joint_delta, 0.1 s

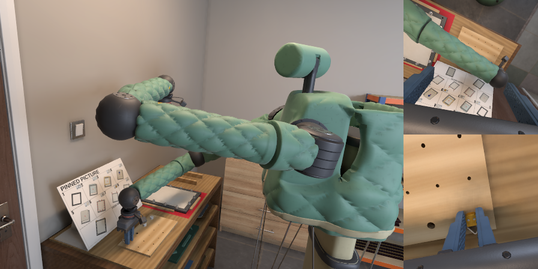R joints 57 21 -82 90 58 -86 79, 735 50 36, 0 0 -100, 19 98 0, 17. L joints 100 21 -85 110 -79 95 -90, 634 -96 511, 0 0 -100, 0 100 0, 110. Torso joints 857. Base. Camera 317 983 794, 13 -96 -25, -99 -15 6

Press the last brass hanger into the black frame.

R500500500500500500500483
